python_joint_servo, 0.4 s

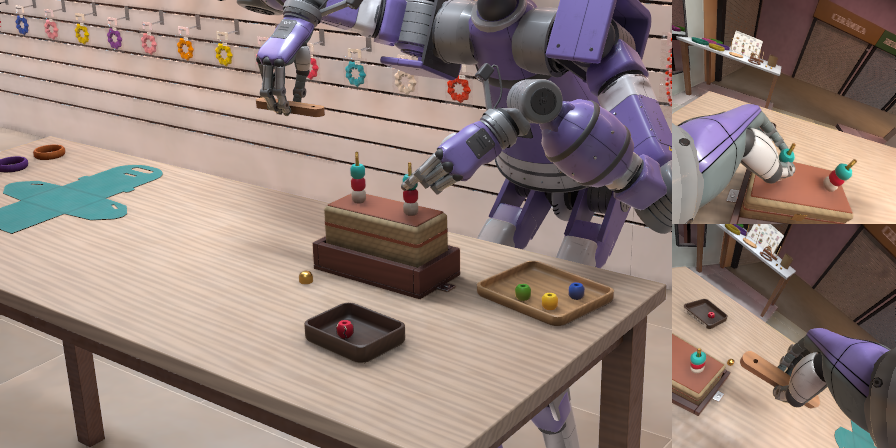R joints 148 46 -90 111 79 -85 66, 540 -131 254, 0 0 -100, 100 0 0, 17, tips 15 31 124, 23 63 125, 6 63 125, -10 43 56. L joints 62 41 -16 129 47 -72 81, 542 115 167, 24 -76 -60, -95 -30 0, 9, tips 15 -30 124, 15 -63 125, 6 -45 62, -10 -43 56. Torso joints 326. Base. Camera 1856 1077 736, -71 -60 -36, -63 77 -5
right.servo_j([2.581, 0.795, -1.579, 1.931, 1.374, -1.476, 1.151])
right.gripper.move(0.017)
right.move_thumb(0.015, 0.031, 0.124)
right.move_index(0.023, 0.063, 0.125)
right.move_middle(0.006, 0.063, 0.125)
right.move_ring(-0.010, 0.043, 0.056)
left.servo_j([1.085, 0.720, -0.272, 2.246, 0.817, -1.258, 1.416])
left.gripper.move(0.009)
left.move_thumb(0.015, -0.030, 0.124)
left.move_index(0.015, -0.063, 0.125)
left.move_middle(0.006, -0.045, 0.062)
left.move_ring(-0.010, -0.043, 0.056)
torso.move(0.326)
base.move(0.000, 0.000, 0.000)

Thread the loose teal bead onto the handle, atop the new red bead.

right.gripper.move(0.003)
right.move_thumb(0.017, 0.049, 0.118)
right.move_index(0.022, 0.054, 0.122)
right.move_middle(0.005, 0.055, 0.121)
left.servo_j([1.085, 0.720, -0.273, 2.246, 0.817, -1.257, 1.415])
left.gripper.move(0.013)
left.move_thumb(0.014, -0.027, 0.124)
left.move_index(0.015, -0.065, 0.125)
